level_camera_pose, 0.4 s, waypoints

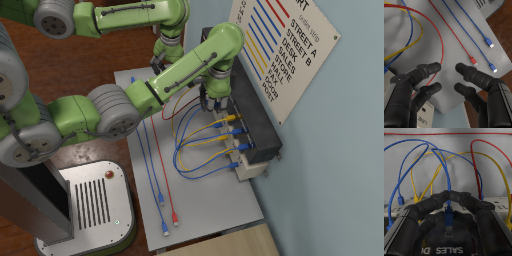R 123 689 525, 0 100 0, -28 0 96, 0, tips 19 -2 146, 18 7 146, -18 12 146, -18 -11 146. L -16 738 687, -4 100 -1, -90 -3 44, 21, tips 19 18 146, 18 -18 146, -18 -18 147, -18 19 147. Base. Camera 925, 8 84 54, 100 -10 0
R531672381500600500472500596000t500500500i500500500m500500500r500500500 L496685422496600499410497544021t500500500i500500500m500500500r500500500 B500500500

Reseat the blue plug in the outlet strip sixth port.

R531672382500600500472500596000t500531478i500457466m500456469r500543469 L496684422496600499410497544021m500499500
